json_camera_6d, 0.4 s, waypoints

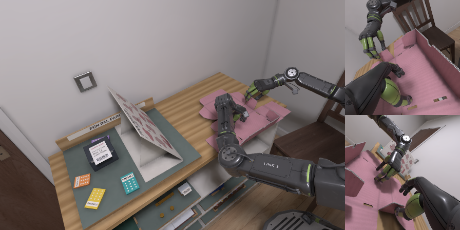R 429 -88 1114, -44 61 66, -87 -12 -47, 40, tips 15 19 125, 24 74 125, 6 74 125, -10 40 66, -21 39 59. L 340 42 1062, 12 74 66, -76 49 -42, 61, tips 15 -9 125, 24 -85 125, 7 -85 126, -10 -40 66, -22 -40 59. Base. Camera 785, -12 -75 -66
{"right": {"position": [0.429, -0.088, 1.114], "rotation": [0.206, 0.785, -0.585, -0.875, -0.120, -0.469], "gripper": 0.040, "thumb": [0.015, 0.019, 0.125], "index": [0.024, 0.074, 0.125], "middle": [0.006, 0.074, 0.125], "ring": [-0.010, 0.040, 0.066], "little": [-0.021, 0.039, 0.059]}, "left": {"position": [0.340, 0.042, 1.062], "rotation": [0.634, 0.455, -0.625, -0.764, 0.493, -0.417], "gripper": 0.061, "thumb": [0.015, -0.009, 0.125], "index": [0.024, -0.085, 0.125], "middle": [0.007, -0.085, 0.126], "ring": [-0.010, -0.040, 0.066], "little": [-0.022, -0.040, 0.059]}, "base": [0.000, 0.000, 0.000]}

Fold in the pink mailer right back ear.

{"right": {"position": [0.400, -0.072, 1.108], "rotation": [0.203, 0.784, -0.587, -0.871, -0.130, -0.474], "gripper": 0.038, "thumb": [0.015, 0.020, 0.125], "index": [0.024, 0.075, 0.125], "middle": [0.006, 0.075, 0.125], "ring": [-0.010, 0.041, 0.065], "little": [-0.022, 0.039, 0.059]}, "left": {"position": [0.343, 0.048, 1.067], "rotation": [0.637, 0.446, -0.628, -0.762, 0.489, -0.425], "gripper": 0.063, "thumb": [0.015, -0.011, 0.124], "index": [0.024, -0.085, 0.125], "middle": [0.006, -0.092, 0.126], "ring": [-0.010, -0.040, 0.066], "little": [-0.021, -0.040, 0.059]}, "base": [0.000, 0.000, 0.000]}
